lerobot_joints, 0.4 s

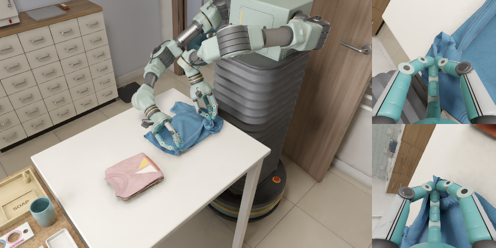R joints 56 19 -68 63 -71 58 -96, 579 62 883, 3 93 -37, 0 -37 -93, 2, tips 0 -5 147, 8 8 147, -8 7 147. L joints 101 -9 -125 99 137 -105 -61, 378 43 903, 0 57 -82, 97 -20 -14, 0, tips 0 8 147, 7 -4 147, -7 -5 148. Torso joints 391. Base. Camera 1070 662 1642, -51 -57 -65, -74 67 0
{"right_j1.pos": 55.7, "right_j2.pos": 19.1, "right_j3.pos": -68.0, "right_j4.pos": 62.8, "right_j5.pos": -71.2, "right_j6.pos": 57.5, "right_j7.pos": -96.1, "right_grip.pos": 1, "right_thumb_x.pos": 0.0, "right_thumb_y.pos": -4.9, "right_thumb_z.pos": 147.0, "right_index_x.pos": 8.3, "right_index_y.pos": 7.5, "right_index_z.pos": 147.0, "right_middle_x.pos": -8.1, "right_middle_y.pos": 6.7, "right_middle_z.pos": 146.8, "left_j1.pos": 100.8, "left_j2.pos": -9.3, "left_j3.pos": -124.6, "left_j4.pos": 99.0, "left_j5.pos": 136.9, "left_j6.pos": -105.4, "left_j7.pos": -60.6, "left_grip.pos": 0, "left_thumb_x.pos": 0.0, "left_thumb_y.pos": 8.2, "left_thumb_z.pos": 147.3, "left_index_x.pos": 6.5, "left_index_y.pos": -4.3, "left_index_z.pos": 147.5, "left_middle_x.pos": -6.5, "left_middle_y.pos": -5.1, "left_middle_z.pos": 147.6, "t1.pos": 390.5, "forward.pos": 0.0, "left.pos": 0.0, "turn_left.pos": 0.0}

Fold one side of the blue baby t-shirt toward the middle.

{"right_j1.pos": 54.2, "right_j2.pos": 19.1, "right_j3.pos": -66.4, "right_j4.pos": 61.0, "right_j5.pos": -69.5, "right_j6.pos": 59.3, "right_j7.pos": -100.3, "right_grip.pos": 23, "right_thumb_x.pos": 0.0, "right_thumb_y.pos": 21.6, "right_thumb_z.pos": 128.3, "right_index_x.pos": -23.1, "right_index_y.pos": -13.1, "right_index_z.pos": 120.1, "right_middle_x.pos": 21.7, "right_middle_y.pos": -12.3, "right_middle_z.pos": 120.3, "left_j1.pos": 99.1, "left_j2.pos": -11.6, "left_j3.pos": -124.7, "left_j4.pos": 95.8, "left_j5.pos": 136.9, "left_j6.pos": -105.5, "left_j7.pos": -60.8, "left_grip.pos": 26, "left_thumb_x.pos": 0.0, "left_thumb_y.pos": -19.6, "left_thumb_z.pos": 128.5, "left_index_x.pos": -25.0, "left_index_y.pos": 14.8, "left_index_z.pos": 118.8, "left_middle_x.pos": 26.6, "left_middle_y.pos": 15.9, "left_middle_z.pos": 118.0, "t1.pos": 390.5, "forward.pos": 0.2, "left.pos": 0.0, "turn_left.pos": 0.0}
